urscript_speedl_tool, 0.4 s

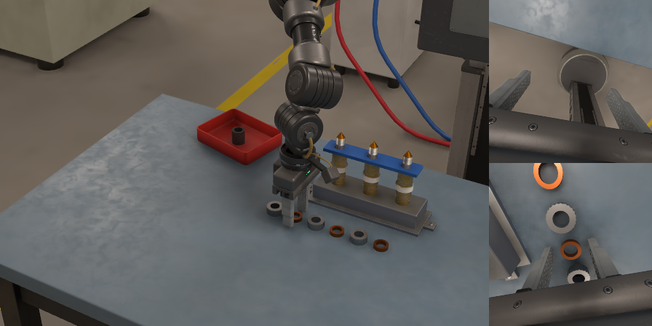R 93 987 1304, 0 100 0, -53 0 -85, 50. L 642 734 1357, 0 100 0, -89 0 46, 110. Base. Camera 1851, 0 55 83, 100 1 0

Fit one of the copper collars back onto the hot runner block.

speedl(in_tool([0.000, 0.000, 0.000, 0.00, 0.00, 0.00]), a=5) # right
rq_move(205) # right
speedl(in_tool([0.000, 0.000, 0.000, 0.00, 0.00, 0.00]), a=5) # left
rq_move(0) # left
set_base([0.000, 0.000, 0.000])
